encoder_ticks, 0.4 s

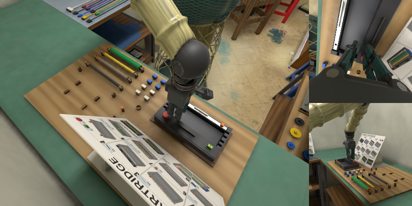R joints 113 -2 56 86 -60 -60 -14, 711 225 100, 0 1 -100, 100 -6 0, 24. Torso joints 620. Camera 986 290 585, -45 -26 -85, -51 86 1
3336,2027,2687,3029,1361,1369,1893,24,620

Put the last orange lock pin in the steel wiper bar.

3338,2117,2664,3059,1339,1367,1809,24,620
